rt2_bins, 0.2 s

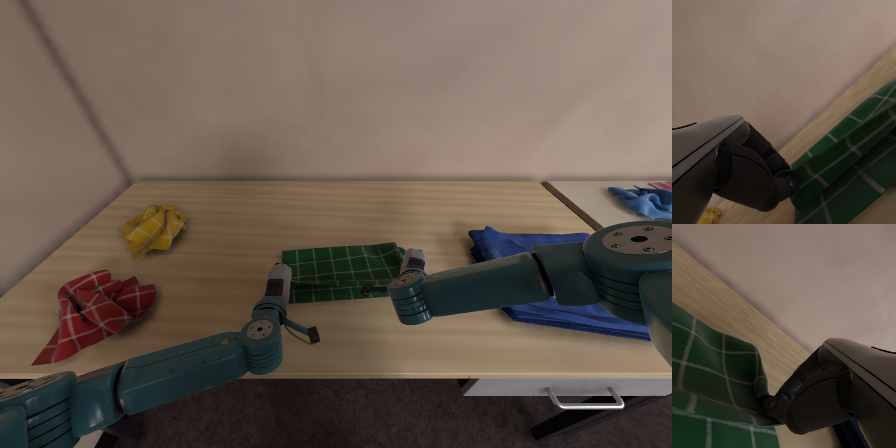R 586 -189 820, 36 -17 -92, 84 -38 40, 0, tips 22 44 123, 16 56 125, 4 48 122. L 564 122 819, 60 4 -80, -80 -6 -60, 0, tips 16 -44 123, 17 -54 125, 4 -49 123. Base. Head 0 40. Camera 165 0 1342, 77 0 -64, 0 -100 0

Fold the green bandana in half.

0 125 127 124 129 126 128 255 128 128 128 128 128 128 128 128 128 125 127 124 129 126 129 255 128 128 128 128 128 128 128 128 128 128 128 128 128 128
